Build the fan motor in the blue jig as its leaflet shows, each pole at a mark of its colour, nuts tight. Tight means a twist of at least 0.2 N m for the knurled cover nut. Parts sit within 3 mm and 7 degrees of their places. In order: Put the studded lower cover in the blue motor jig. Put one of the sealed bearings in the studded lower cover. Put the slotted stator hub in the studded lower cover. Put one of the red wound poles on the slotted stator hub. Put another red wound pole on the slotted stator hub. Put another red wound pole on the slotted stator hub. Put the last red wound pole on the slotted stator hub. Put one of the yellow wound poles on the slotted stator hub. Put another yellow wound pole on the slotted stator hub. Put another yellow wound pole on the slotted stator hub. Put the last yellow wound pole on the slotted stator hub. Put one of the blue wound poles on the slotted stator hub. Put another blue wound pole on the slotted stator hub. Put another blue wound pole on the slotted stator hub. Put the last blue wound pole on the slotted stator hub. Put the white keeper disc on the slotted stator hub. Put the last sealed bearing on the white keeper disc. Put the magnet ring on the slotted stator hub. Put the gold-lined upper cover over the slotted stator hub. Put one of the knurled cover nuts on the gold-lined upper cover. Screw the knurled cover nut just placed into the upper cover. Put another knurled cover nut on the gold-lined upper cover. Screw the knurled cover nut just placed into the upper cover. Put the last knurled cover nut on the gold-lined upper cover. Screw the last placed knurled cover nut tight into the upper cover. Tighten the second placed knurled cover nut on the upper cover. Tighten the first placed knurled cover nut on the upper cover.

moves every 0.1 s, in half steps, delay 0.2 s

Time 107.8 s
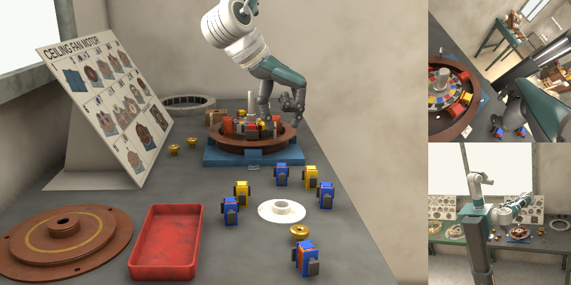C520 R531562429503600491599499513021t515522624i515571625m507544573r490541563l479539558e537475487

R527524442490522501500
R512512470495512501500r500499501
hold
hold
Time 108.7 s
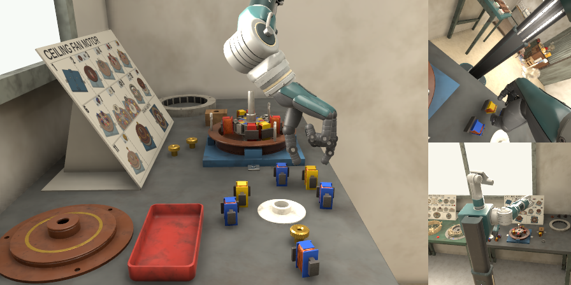C520 R538569412499599483600500492021t515522624i515572625m506544574r490540566l478539559e537481484

R502524501t500505500i500495500
Rt500504500i500495500
R503504499t500504500i500495500
Rt500504500i500495500
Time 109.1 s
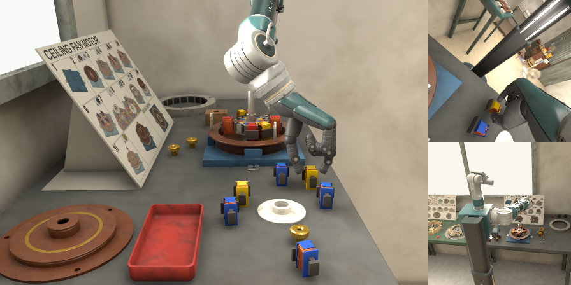C520 R538574413499599483600500492013t515528624i515567625m506544574r490540566l478539559e537484483

Rt500504500i500495500
Rt500504500i501495500
Rt500501500i500498500
Rt502516494i503484494m500500499r500500499l501500499
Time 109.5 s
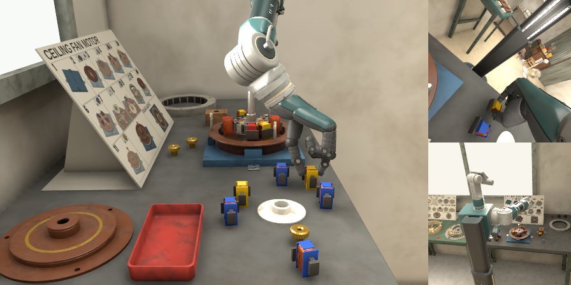C520 R538574413499599483600500492007t515532624i515563626m506544574r490540566l478539559e537484483

R501496498t504531486i506470485m500500497r500500497l501500497
R497484510499498502500t505541478i508461477
R491466525500494504500t505539479i508463478m500500497r500500497
R481446549500488504500t505540479i508462478m500500497r500500497l501501497
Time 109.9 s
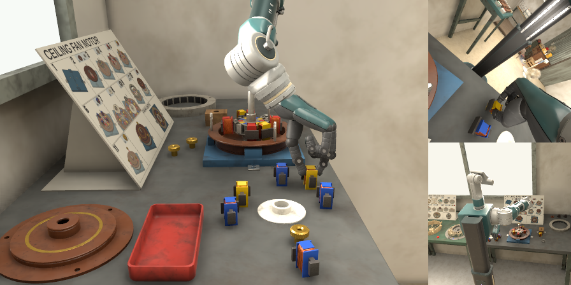C520 R538574413499599483600500493004t515533624i516560625m506544573r490540565l479539558e537484483

R473432567501482505500m500500497
R467424582500480507500t506539479m500500497r500500497
R465422588499480509500m500500497r500501497l500500498
R464424590500478507500
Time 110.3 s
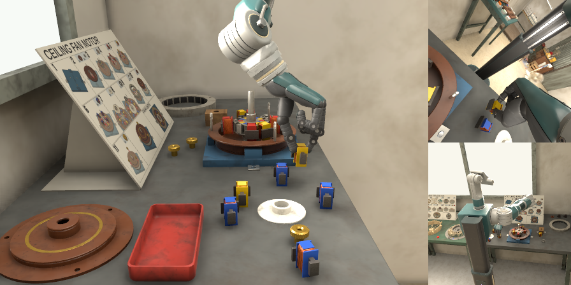C520 R534564422497598483600503501003t515534624i516560625m506544569r490540561l479540555e539476491

R463428592500478507500m500500497r500501498l500500498e533444551
R461432595499478509500
R460438597499476509500m500500497r500501498l500501499
R462450594500478507500
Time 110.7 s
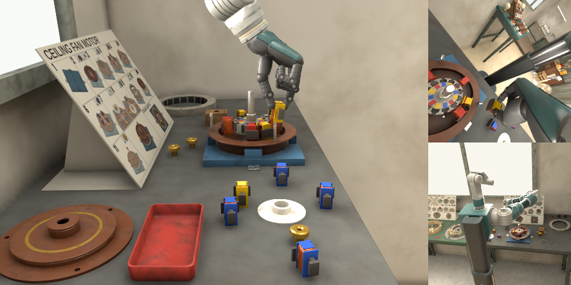C520 R526548442494598481598509516003t515535624i516560625m506544566r490541558l479540553e545464503

R465462586500480507500
R465484581499480506500m500501499r499501499l500501499
R468508576499480506500
R476538562499486506500
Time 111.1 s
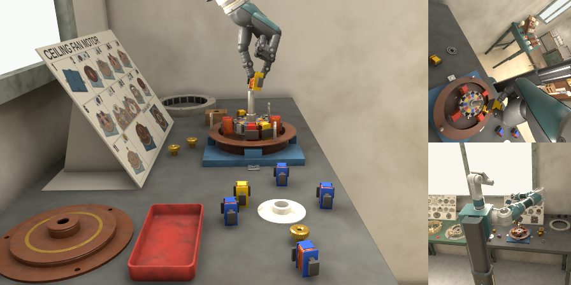C520 R517537464491597478593516532003t515535624i516560625m506544563r490542556l478541551e554458514

R484560544500490504500e499520502
R489568531501492503500e493528496
R490562522501494503500e495530497
R497550512501498503500e497528498
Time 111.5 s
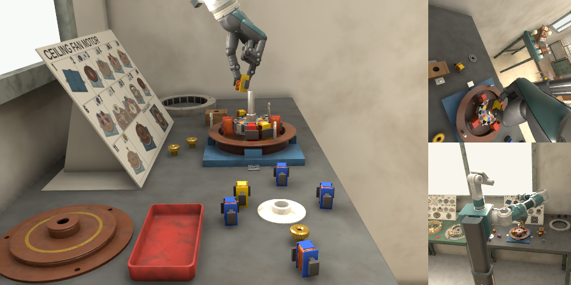C520 R512546476491597476589519541003t515535624i516560625m506545563r490542556l478542551e555462515

R501536503e494518494
R504524498e494512494
R502516497
R501510498
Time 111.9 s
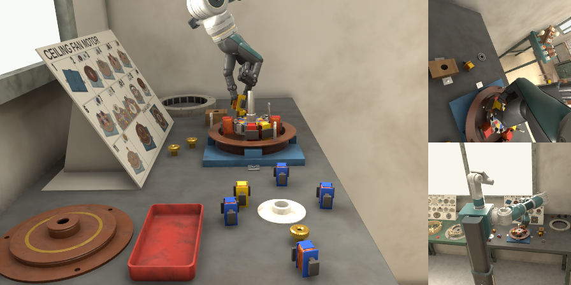C520 R511556479490597476588520543003t515535624i516560625m506545563r490542556l478542551e554466514

R501506498
hold
hold
R504498498
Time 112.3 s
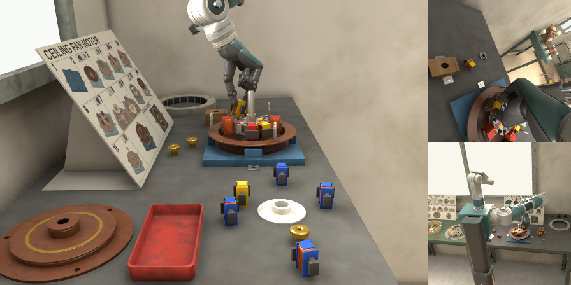C520 R510558479490597476588520543003t515535624i516560625m506545563r490542556l478542551e554467514

hold
hold
R501500494502502497500
R504500489503504495500
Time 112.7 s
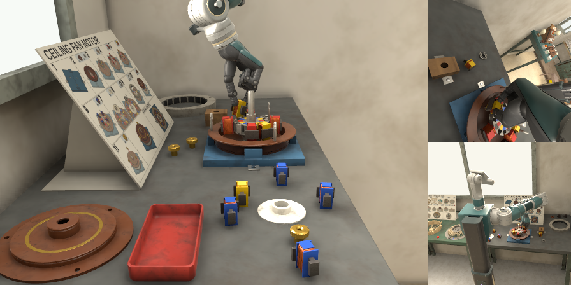C520 R511558478490597476588520543003t515535624i516560625m506545563r490542556l478542551e554467514

R504502489503504495500
R504502493
R504502498
R503502499
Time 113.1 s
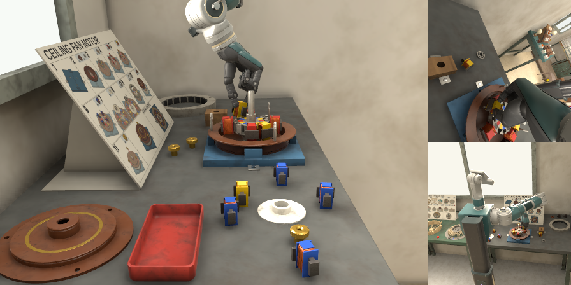C520 R511559477493597478590516541003t515535624i516560625m506545563r490542556l478542551e552468512

R503502499
R501504498
R499504497504500493500t507539479r500501500
R494502494509498480500
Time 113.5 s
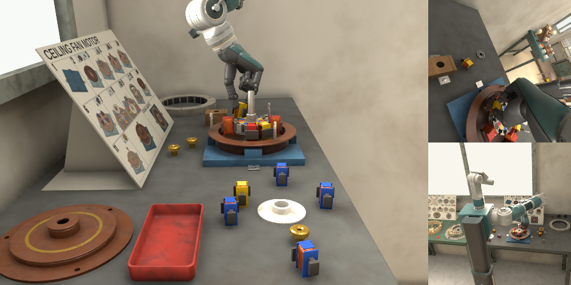C520 R511560477493597478590516541003t515535624i516560625m506545563r490542556l478542551e552468512

R492502491512498475500
R493504492513498477500
R496502495508500486500
R502500497504500493500
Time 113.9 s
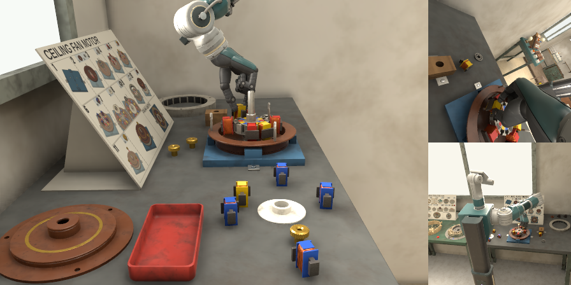C520 R510561476506598484590502543003t516535624i516560625m506545563r490543556l478542551e547471505

hold
hold
R501498498t506537480i507463479
Rt503519493i503481493
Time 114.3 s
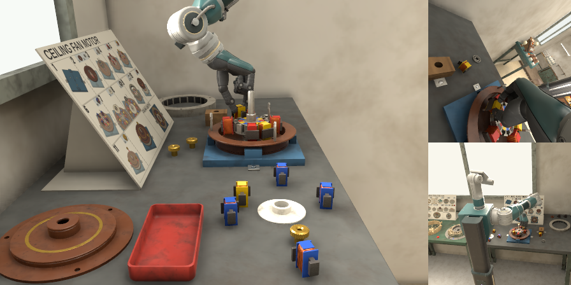C520 R510561476511598486590496543003t516535624i516560625m506545563r490543556l478542551e544473501

Rt500499500i499500500
Ri500501500
Rt500499500i500501500
Rt500499500i500501500
R502496497t500498500i500502500
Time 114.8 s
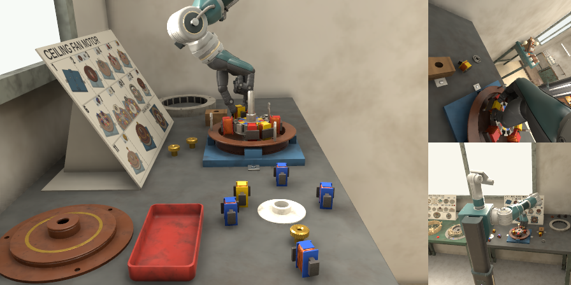C520 R510561476511598486590496543007t516532624i515562626m506545563r490543556l478542551e544473501

R502478489500502500500t500490500i500509500m500501503r500500503l500499501
R500458479500504500500i500508500m500499506r500499504l501498505
R499434465499506502500m500497506r500496505l500499504
R501420450499508502500m500498507r500498506l500500505
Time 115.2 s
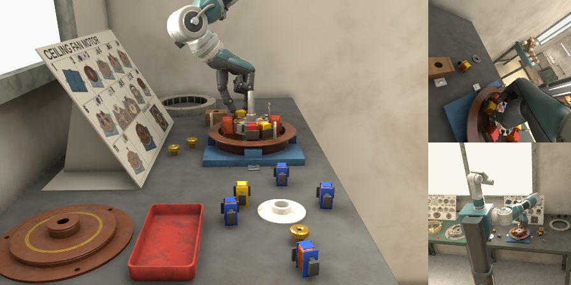C520 R510558475511598486591496542015t516527624i516568626m506546564r490543557l478541551e544470501

R501430443500510500500m500500505r500500504l500499504
R499456437500512500500t499500500m500501504r500501503l501499504
R496492422500514500500m500500502r500500502e480498463
R497522406499518502500
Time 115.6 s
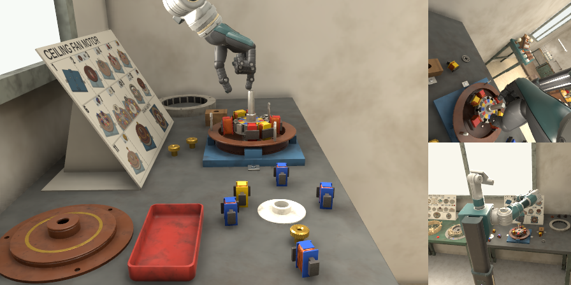C520 R510545467509599485593497537020t516522624i516571626m506543572r490540563l478540557e544465501

R498540391499520502500m500500501r500499501
R498546383499522502500
R497548381499522502500r500500501
R497550381499522502500
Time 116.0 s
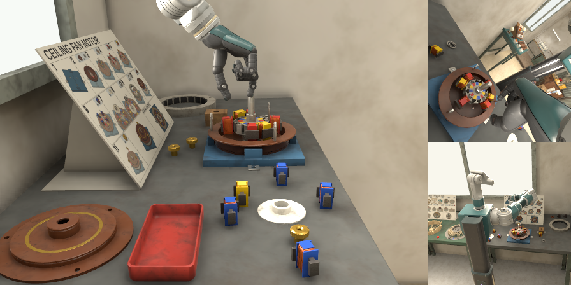C520 R508548448506599484597498526020t515522624i516572626m506543574r490540565l479539559e539468491

R497550381498522503500
R497548381498522503500
R498546388499522502500
R497542397499520502500
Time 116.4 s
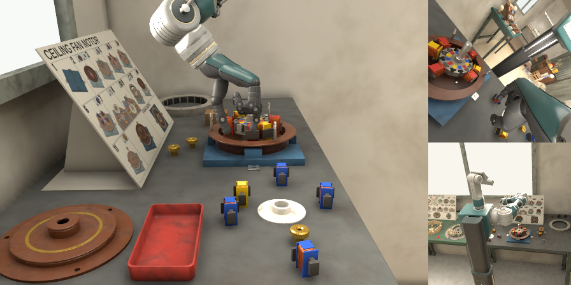C520 R507558423503599483599499510020t515522624i516572626m506543574r490540566l479539559e534477475

R497532420498514503500
R500520447498510503500
R501510475
hold
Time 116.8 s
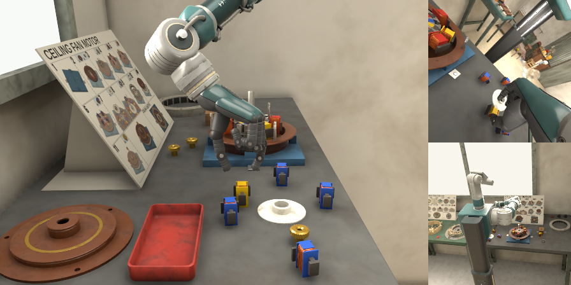C520 R506568401500598483600500496020t515522624i516572626m506543574r490540566l479539559e533487458

hold
hold
hold
hold
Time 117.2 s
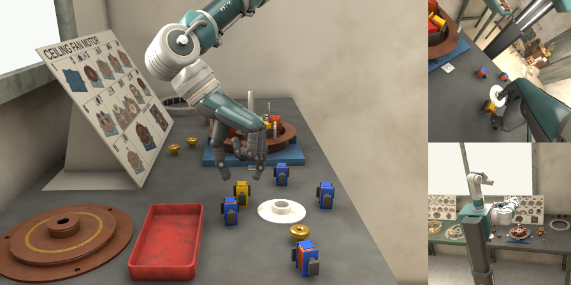C520 R506568399499598482600500494020t515522624i516572626m506543574r490540566l479539559e533487457

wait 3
R503510499t500504500i499494499
R504522500
R504528500t500504500
R503522499502498501500t500504500i500496500
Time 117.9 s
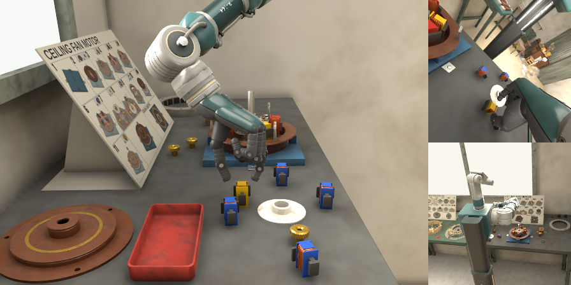C520 R506570399499598482600500494017t515524624i515569625m506543574r490540566l479539559e533487457

R501512498502500501500
Rt500504500i500496500
Rt500504500i500496500
Ri500496500
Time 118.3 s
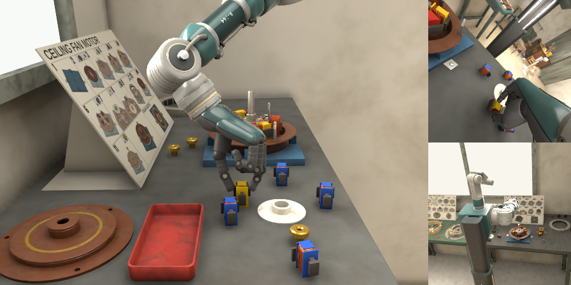C520 R506574399499598483600500494010t515529624i515564625m506543574r490540566l479539559e534490455

Rt500504500i500496500
Rt501506498i501494498
Rt502522492i504479491m500500498r500500498l500500498
R503498499500498500500t504535483i507466482m500500497r500500497l501500497
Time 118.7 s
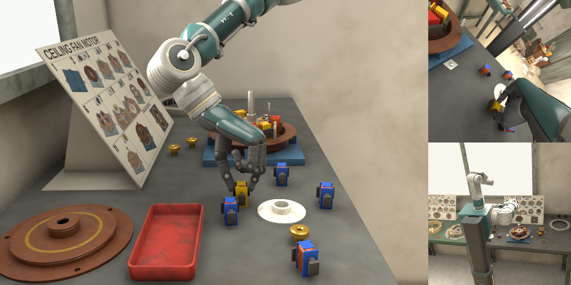C520 R506574399499598483600500494006t515531624i515561626m506544574r490540566l479539559e534490455

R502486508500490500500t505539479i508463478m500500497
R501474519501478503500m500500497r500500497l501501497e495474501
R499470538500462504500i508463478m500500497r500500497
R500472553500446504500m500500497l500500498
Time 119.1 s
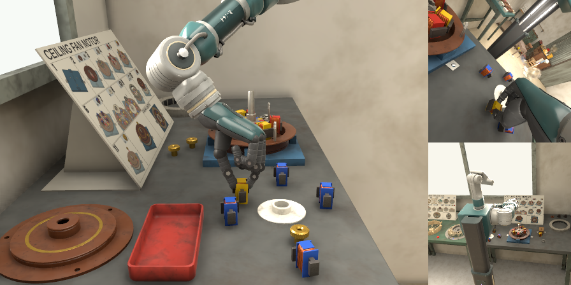C520 R506571401499598483600501502003t514534623i516560625m506544571r490540563l479539556e533488455

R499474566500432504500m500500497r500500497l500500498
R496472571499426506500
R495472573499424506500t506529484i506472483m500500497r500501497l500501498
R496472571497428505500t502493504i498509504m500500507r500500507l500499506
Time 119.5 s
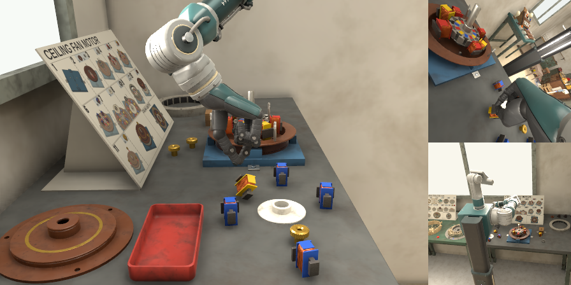C520 R505566414503598482589505545000t513543620i517550622m506544567r490540559l479540553e532480460

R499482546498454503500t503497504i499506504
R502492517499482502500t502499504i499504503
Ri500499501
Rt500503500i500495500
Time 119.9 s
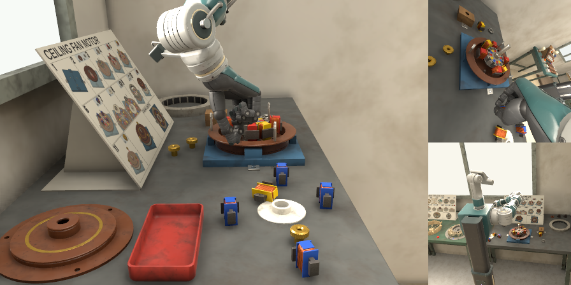C520 R504562425507598482568509573000t515540624i516556625m506544573r490540565l479539559e532474466

R503492495503500502500t500495500i500503500
R511472485509498508500t500489499i499509499
R515454474516498512500t500484500i499516500
R519448463523498516500t500481500i499518500
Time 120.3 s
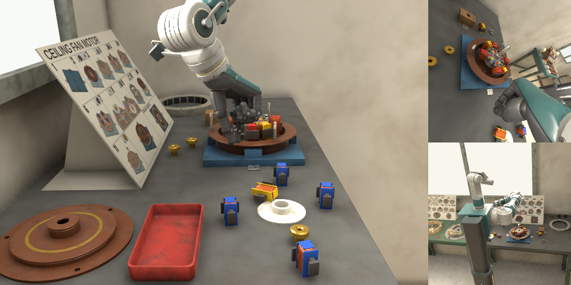C520 R504561424506598483568508573000t515539625i516555626m506544574r490540566l478539559e532474466

R523462456529496521500t500484500i499516500
R528500447535496527500e497500417
R533540438542496531500
R536574429546494536500i500501500e518608384
